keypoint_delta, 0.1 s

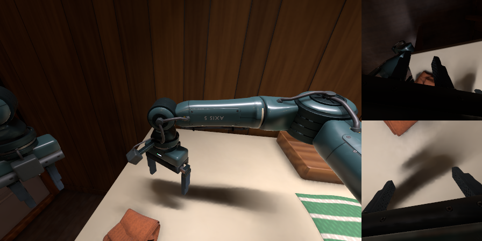R -38 350 296, 0 100 -1, -81 1 58, 110. L -305 296 213, 0 100 0, 58 0 82, 40. Base. Camera 1210, 0 47 88, 100 0 0

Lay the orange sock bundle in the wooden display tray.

R467498453504500499494499501 L500500500 B500500500
